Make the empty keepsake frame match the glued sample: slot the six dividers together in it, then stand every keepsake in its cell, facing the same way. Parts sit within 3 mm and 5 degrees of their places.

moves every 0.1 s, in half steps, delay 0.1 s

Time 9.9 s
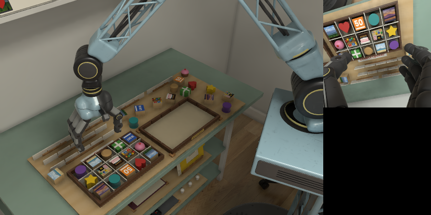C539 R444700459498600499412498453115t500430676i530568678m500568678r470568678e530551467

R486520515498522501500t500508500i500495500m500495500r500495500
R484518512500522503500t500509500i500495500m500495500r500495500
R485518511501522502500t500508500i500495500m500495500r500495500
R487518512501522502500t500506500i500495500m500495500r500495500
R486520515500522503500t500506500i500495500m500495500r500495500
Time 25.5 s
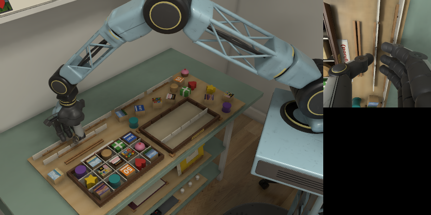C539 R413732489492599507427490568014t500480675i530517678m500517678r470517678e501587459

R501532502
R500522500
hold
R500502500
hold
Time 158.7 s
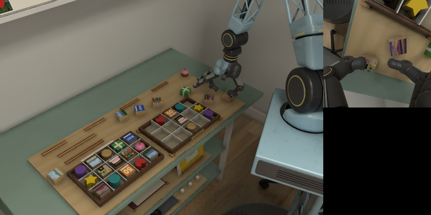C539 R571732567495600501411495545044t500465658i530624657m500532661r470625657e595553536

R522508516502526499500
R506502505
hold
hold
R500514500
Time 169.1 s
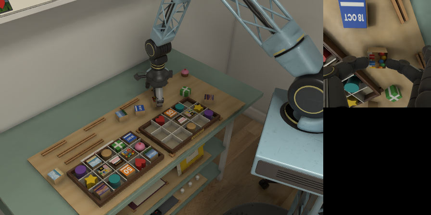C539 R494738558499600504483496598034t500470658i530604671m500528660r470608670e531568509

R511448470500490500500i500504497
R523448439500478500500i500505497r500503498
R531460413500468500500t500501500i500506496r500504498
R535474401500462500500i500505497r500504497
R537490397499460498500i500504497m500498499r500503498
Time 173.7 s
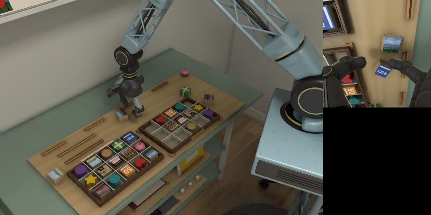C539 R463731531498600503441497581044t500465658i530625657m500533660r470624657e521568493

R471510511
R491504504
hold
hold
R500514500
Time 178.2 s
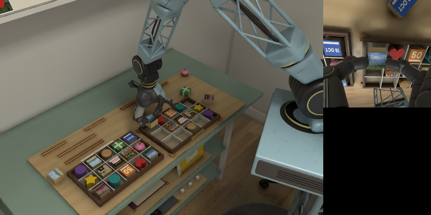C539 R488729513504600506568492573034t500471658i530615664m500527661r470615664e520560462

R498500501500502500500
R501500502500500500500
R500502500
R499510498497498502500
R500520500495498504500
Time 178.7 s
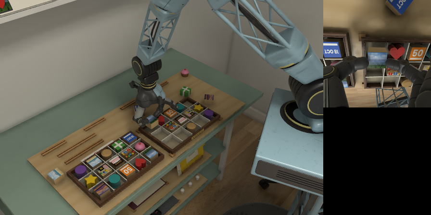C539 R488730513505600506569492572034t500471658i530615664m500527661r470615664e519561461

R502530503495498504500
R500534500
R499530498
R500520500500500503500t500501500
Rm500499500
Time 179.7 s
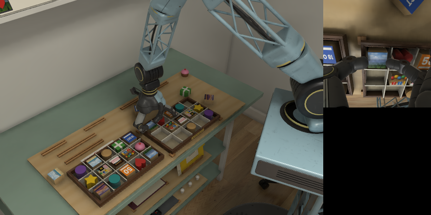C539 R488738513502600503568496573036t500469658i530615664m500529661r470615664e517565470

Ri500507494r500507494
Ri500506496m500501499r500505496
Rr500503497
Ri500502499
Rr500502499
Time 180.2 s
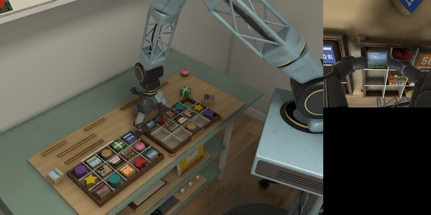C539 R488738513502600503568496573040t500467658i530624657m500531660r470623658e517565470

hold
hold
R500484503
R495468511500496500500t500498500m500501500
R483460534500478500500m500502500
R470466561500458500500t500498500
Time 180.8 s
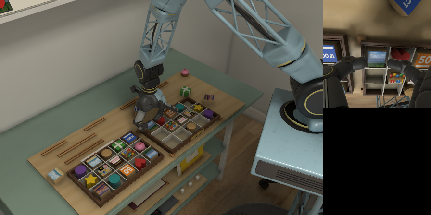C539 R488735514502600503568496574041t500467658i530624657m500531660r470625657e518563469

R464480580499438498500
R462492587499426498500t500499500
R462504587500420500500
R462510581500422500500
R471514563500432500500
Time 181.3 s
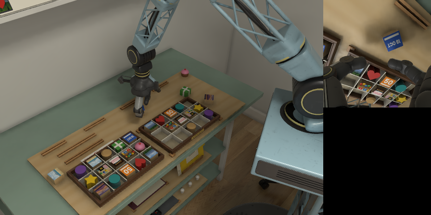C539 R480730531501600504526496597044t500465658i530624657m500533660r470625657e521565484

R482516543501446502500
R491512521500468503500
R496504508
hold
hold
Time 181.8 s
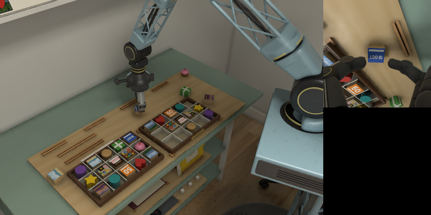C539 R474733544499600504478496598044t500465658i530624657m500533660r470625657e522569496

R502514499
R500526500
R499532498502502499500
R499526498
R499516498
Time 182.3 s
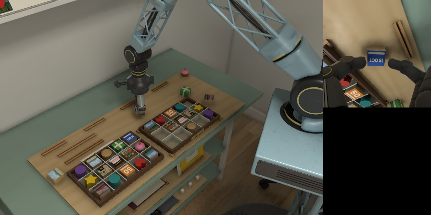C539 R474738544499600504479496598044t500465658i530624657m500533660r470625657e520572497

R501506502
hold
Rt500503500m500498500
Rt500507500m500495500
Rm500492500
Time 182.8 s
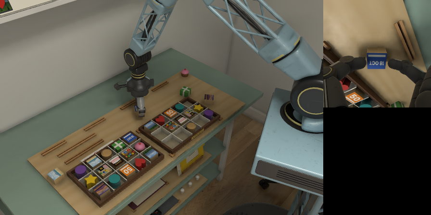C539 R474740543499600505480495598044t500465658i530624657m500533660r470625657e519573497

Rm500495500
Rt500499500m500499500
Rt500500499i500499501m500497498r500498501
Rt500501499i500495504m500496498r500494505
R500498500t500502499i500492506r500493506
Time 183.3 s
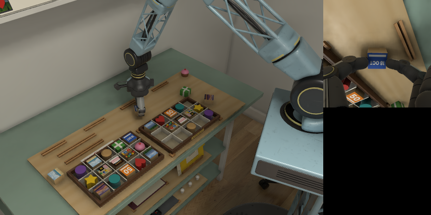C539 R474740543499600505480495598035t500470658i530624657m500528660r470624657e519573497

R500494500i500492507r500492506
R500490500i500492506m500496499r500492506
R500490500t500503499i500492506r500492506
R500492500r500492505
Ri500495503r500492505
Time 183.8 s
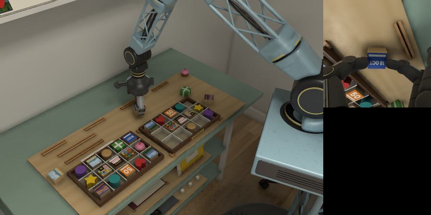C539 R474738543499600505480495598034t500470658i530612667m500527660r470612667e520572496

hold
Ri500497502r500495503
R500498500i500496502
R500488500t500502499i500497501m500497499r500499500
R502474499i500500499r500503498
R507460490i500504498m500498500r500505497
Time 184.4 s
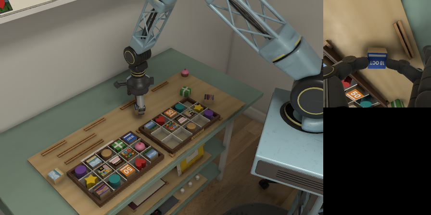C539 R474737543499600505480495598034t500470658i530605671m500527660r470603672e520571496

R515454479500496500500i500506497r500506497
R526460464500482500500t500501500i500505497r500505497
R532472452500462500500i500504497r500505497
R537480446501444502500
R539486445501434502500i500503498r500503498
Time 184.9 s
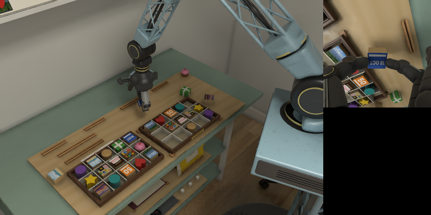C539 R479728537498600505467494594034t500470658i530611668m500527660r470611668e527561492

R541490444500430500500t500502499r500502498
R539492445500428500500i500502499r500502498
R539494445500428500500i500502499
R541496444501428502500r500502499
R541500444501428502500
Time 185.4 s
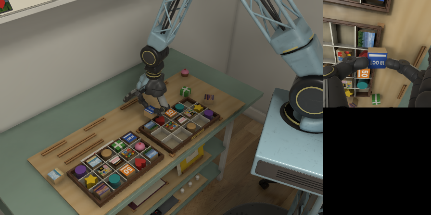C539 R489725522494600505418492556034t500470658i530615665m500527660r470614665e538553493

R541502444498430501500
R539502445498430501500
R540502446498428501500
R540506446498428501500
R540510446498430501500
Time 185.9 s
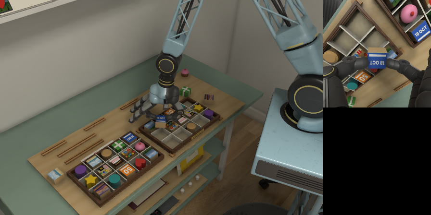C539 R499725508491600501401491494034t500470658i530616665m500527660r470616664e546548497

R539512448498430501500
R535514450498430501500
R526514461496438501500
R518514474497452500500
R511508487497474500500
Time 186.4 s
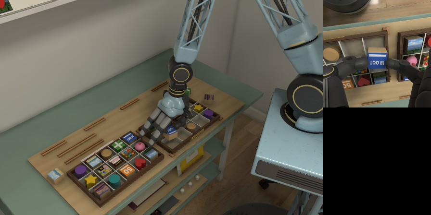C539 R508728495491599494423489437034t500470658i530616665m500527660r470616664e548549502

hold
hold
hold
R501510502
R502520503
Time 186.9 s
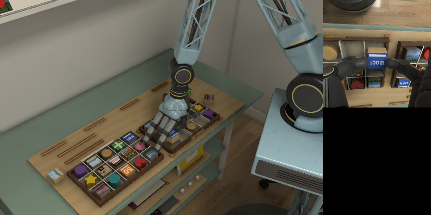C539 R509729493492599492431489429034t500470658i530616665m500527660r470616664e548550504

R502532503498502501500
R502534499
R502530499
R500520500t500501500i500501499
Ri500500499m500499500
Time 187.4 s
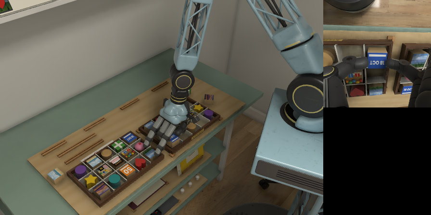C539 R510737493492599491430488429034t500470658i530616665m500527660r470616664e542555505

Rt500499500i500500501m500501500
hold
Rt500498500m500502500
Rt500497500i500504497m500503500r500504497
Ri500506495r500506495
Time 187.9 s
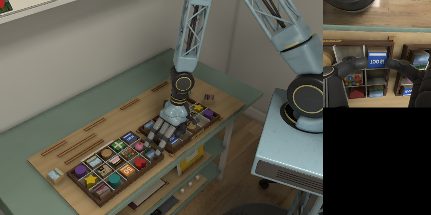C539 R510738493492599491430488429035t500470658i530615665m500528660r470616664e541556505

Ri500507494r500507494
Ri500506495r500505495
Rr500504497
hold
hold
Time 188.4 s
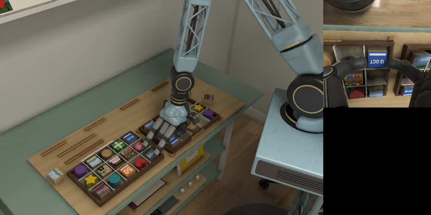C539 R510738493492599491430488429040t500467658i530624658m500531661r470623658e541556505

R492486496
R480470490t500499500m500501499
R449468477502500499500t500498500m500502499
R418476465m500502500
R397486456502498499500
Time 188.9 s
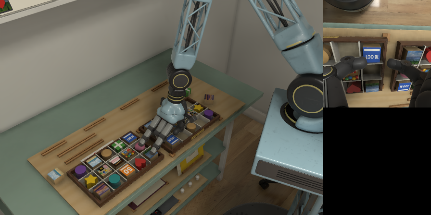C539 R505733491492599492430488429041t500467658i530624657m500531660r470625657e543554503

R393488454502498499500
R394492453502498499500
R393494454502498499500
R393496454e456532480
R393498454502498499500
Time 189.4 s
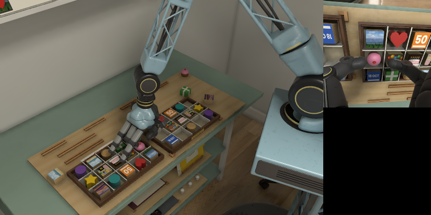C539 R478730480494600493431491428044t500465658i530624657m500533660r470625657e533558495

R393500454
R392500452503498500500
R392500452501498502500
R393502454501498502500
R391504455502498499500
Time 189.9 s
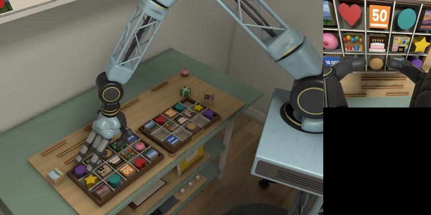C539 R450730467495600495432493427044t500465658i530624657m500533660r470625657e520568489

R393504454
R392506452503498500500
R394508456
R396510454503498500500
R402512457
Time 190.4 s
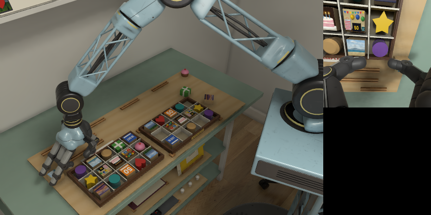C539 R422731455497600496433495426044t500465658i530624657m500533660r470625657e506584480

R421514466501498502500
R445512475501498502500
R472506488
hold
hold
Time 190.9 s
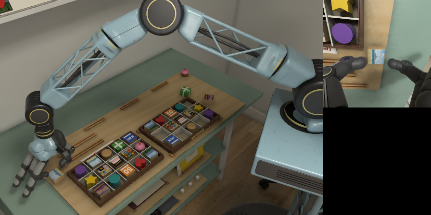C539 R404734447498600497434497425044t500465658i530624657m500533660r470625657e497598473

hold
R501512504498498501500
R502524506
R502530506
R501524502
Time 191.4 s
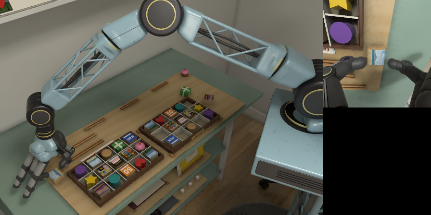C539 R404736448497600497435496425044t500465658i530624657m500533660r470625657e497599474

R502514499
hold
hold
Rt500503500m500498500
Rt500507500m500495500
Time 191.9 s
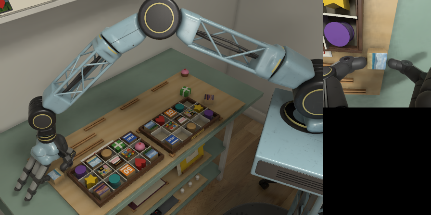C539 R405740448497600497435495425044t500465658i530624657m500533660r470625657e496601474

Rm500495500
Rm500495500
Rt500499500m500499499
Rt500500499i500497502m500496498r500498502
R500502500500498500500i500493506m500496498r500494505
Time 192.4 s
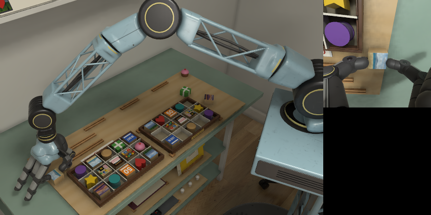C539 R404739448497600497434495425035t500470658i530624657m500529660r470624657e496601474

R501498502t500502499i500493506m500496499r500492507
R501496502i500492506r500492506
R500492500i500492506r500493505
R500488500t500503499i500492505m500496499r500495504
R500490500i500492505r500493505
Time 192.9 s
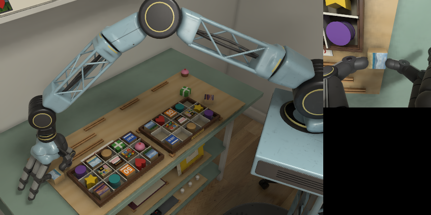C539 R404739448497600497435495424034t500470657i530613666m500527660r470614666e497601474

Ri500493504r500494504
Ri500494504r500498501
Rr500499500
R500494500r500498501
R500476500i500500499m500497499
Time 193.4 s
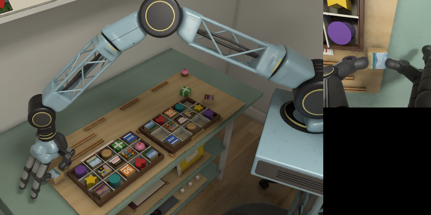C539 R405738448497600497435495424034t500470657i530604672m500527660r470609669e497600474

R505456504t500502499i500503498
R529442516t500502500i500505497r500501499
R555440532500502500500i500506497m500498500r500503498
R582454549500512500500t500501500i500505497r500505497e552416539
R600472556500522500500i500504497r500505497
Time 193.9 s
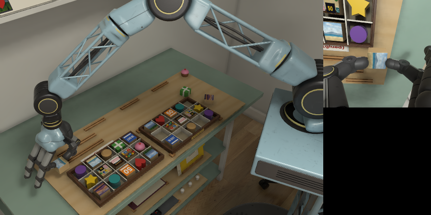C539 R410727451496600497435495424034t500470658i530608669m500527660r470608670e502589477

R609486562499530498500t500502499i500504497r500504497
R610490564499536498500r500503498
R610492564499540498500i500503498
R610494564499540498500r500502499
R609494562499540498500i500502499r500501499
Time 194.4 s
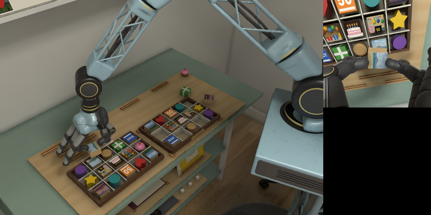C539 R440723468494600497415494448034t500471658i530614666m500528661r470614665e518569483

R610496564499540498500t500501500
R609498562500540500500r500501499
R610500564502538499500
R609500562500538497500
R609500562499540498500
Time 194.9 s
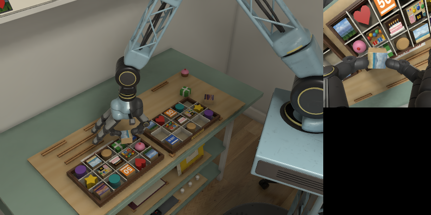C539 R468722485493600499402493481034t500470658i530615665m500527661r470615664e531555486

R609502562500540500500
R610502561502540499500
R609504559502540499500
R609506562499540498500
R607508563500538500500
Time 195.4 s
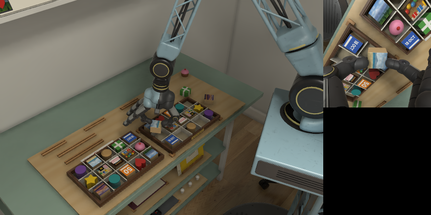C539 R496723501492600501402492517034t500470658i530615665m500527661r470615664e542547489

R609508562500538500500
R609510559502538499500
R609512562502540499500
R605518560500540500500
R599520555500538500500
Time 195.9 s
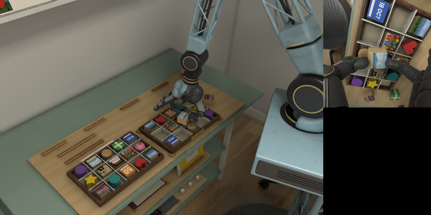C539 R524726517493600504414492550034t500470658i530615665m500527661r470615664e553545498

R579518544502534499500
R554514530502528499500
R528510515
hold
hold
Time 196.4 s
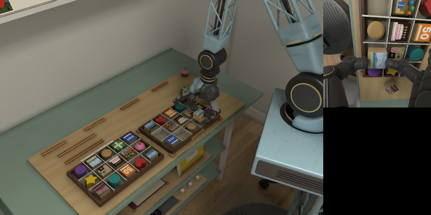C539 R540730526493600505428491569034t500470658i530615665m500527661r470615664e558547509

hold
hold
R502508499499502498500
R502518496500502497500
R502530496502502499500
